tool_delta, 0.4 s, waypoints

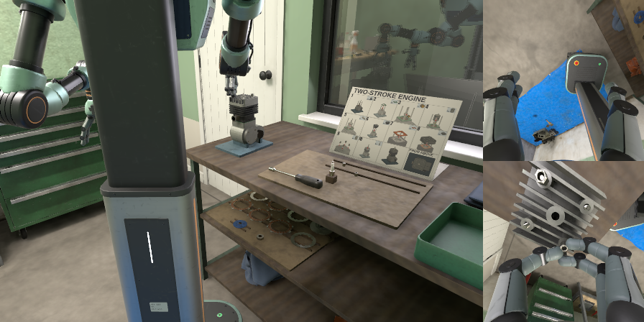R -45 302 1424, 0 100 0, -25 0 -97, 0, tips 0 -9 129, 12 12 131, -12 -1 127. L -485 369 1070, 0 100 0, 100 0 -2, 126, tips 0 75 145, 12 -74 147, -12 -74 147. Base. Camera 540, -1 40 92, 100 2 0

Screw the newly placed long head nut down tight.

R502497501500500566500t500518487i500479488m500492495 L500501500500500500500 B500500500
